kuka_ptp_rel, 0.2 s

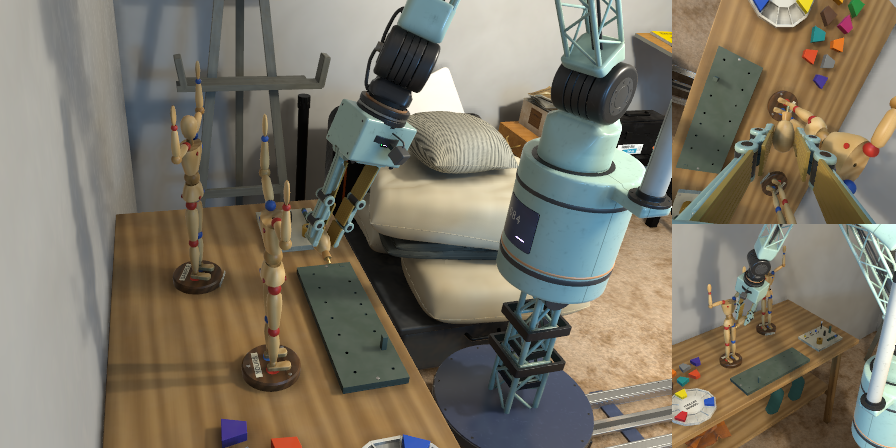R joints -22 30 123 -46 11 -40, 717 220 315, 34 -2 -94, 91 28 32, 34. Torso joints 229. Camera 1000 1130 889, -27 -82 -50, -96 28 7

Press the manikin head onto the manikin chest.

PTP_REL {A1 -2.10, A2 -1.61, A3 -0.52, A4 -6.87, A5 4.76, A6 1.86}
GRIP(0.3)
